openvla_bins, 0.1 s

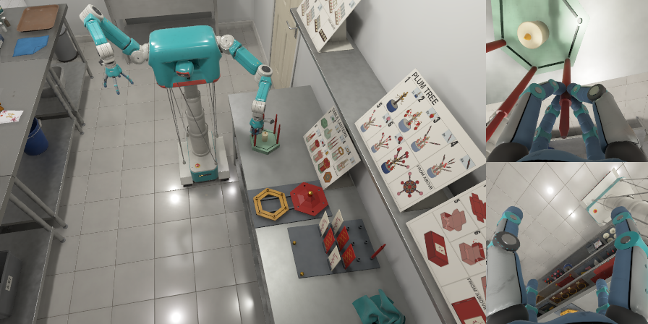R -700 -439 1761, 0 59 81, 98 -15 11, 126, tips 0 -73 123, 72 0 123, 0 72 123, -72 0 123. L 78 -180 1897, -4 57 82, 64 64 -42, 8, tips 0 9 123, 11 0 123, 0 -12 124, -10 0 123. Base. Camera 2451, 0 -59 -81

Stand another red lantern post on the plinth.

128 128 128 128 128 128 255 128 128 128 128 128 128 128 128 128 128 128 128 128 128 128 128 128 128 0 128 128 128 128 128 127 128 128 128 128 128 128 128 128 128
